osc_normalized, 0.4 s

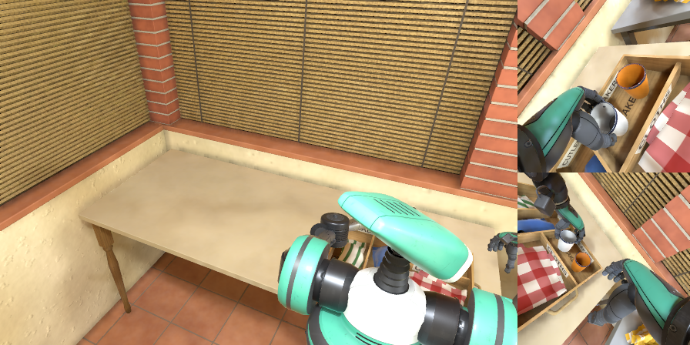R 540 -320 1017, 0 1 -100, 91 42 1, 80, tips 15 -1 125, 22 95 126, 4 94 126, -12 95 121, -27 92 108. L 636 -96 884, 0 0 -100, -88 48 -1, 57, tips 15 -11 124, 21 -83 126, 4 -84 125, -12 -78 121, -28 -79 109. Base. Camera -586 18 1915, 75 38 -54, 44 -90 -1

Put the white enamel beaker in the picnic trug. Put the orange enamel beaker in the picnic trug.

[0.000, 0.000, 0.000, 0.000, 0.000, 0.000, -0.68, 0.000, 0.000, 0.000, 0.000, 0.000, 0.000, 0.000, 0.000, 0.000, 0.000, 0.000, 0.000, 0.000, 0.000, 0.000, -0.001, -0.004, -0.034, 0.000, 0.000, 0.000, 0.12, 0.000, 0.000, 0.000, 0.000, 0.000, 0.000, 0.000, 0.000, 0.000, 0.000, 0.000, 0.000, 0.000, 0.000, 0.000, 0.000, 0.000, 0.000]
